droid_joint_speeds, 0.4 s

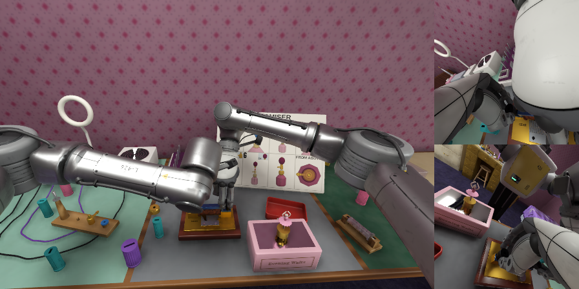R joints 87 36 -68 78 129 -102 -97, 597 -58 888, -1 1 -100, -96 29 1, 16, tips 16 33 134, 26 66 135, 6 65 134, -11 47 60. L joints 91 41 -82 122 64 -105 130, 597 57 889, 0 1 -100, -84 -54 0, 16, tips 16 -33 134, 26 -66 135, 6 -64 134, -11 -47 60. Torso joints 570. Base. Camera 148 -3 1300, 89 -4 -45, -5 -100 0

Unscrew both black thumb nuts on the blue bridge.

[0.00, 0.00, 0.00, -0.01, 0.00, -0.01, -0.01, 0.81, -0.001, -0.063, 0.020, 0.006, 0.036, 0.011, -0.001, 0.026, 0.012, 0.000, 0.000, 0.000, 0.00, 0.00, 0.00, 0.00, 0.00, 0.00, 0.00, 0.81, -0.003, 0.064, 0.020, 0.006, -0.037, 0.011, 0.000, -0.025, 0.009, 0.000, 0.000, 0.000, 0.000, 0.000, 0.000, 0.000]
